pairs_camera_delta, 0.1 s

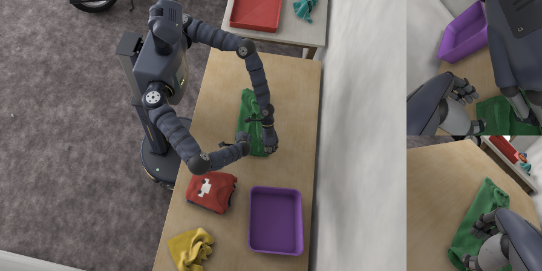R 189 45 1704, 3 41 91, 15 -90 40, 36, tips 15 21 125, 21 72 125, 4 72 125, -13 73 121, -28 74 110. L 323 62 1692, 3 49 87, -19 -85 48, 36, tips 15 -22 124, 21 -73 125, 4 -72 125, -12 -73 122, -28 -75 110. Base. Camera 2382, -2 -45 -89

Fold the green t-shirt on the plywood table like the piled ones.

R: position x=+1 y=+7 z=+15 rotation rx=+0.0 ry=+0.1 rz=-0.1 grip=-1 thumb thumb_x=+0 thumb_y=+0 thumb_z=+0 middle middle_x=+0 middle_y=+0 middle_z=+0 little little_x=+0 little_y=+0 little_z=+0 | L: position x=+1 y=+9 z=+15 rotation rx=-0.1 ry=+0.0 rz=-0.1 grip=+1 thumb thumb_x=+0 thumb_y=+0 thumb_z=+0 index index_x=+0 index_y=+0 index_z=+0 middle middle_x=+0 middle_y=-1 middle_z=+0 ring ring_x=+0 ring_y=+0 ring_z=+0 little little_x=+0 little_y=+0 little_z=+0 | base forward=+0 left=+0 turn_left=+0.0
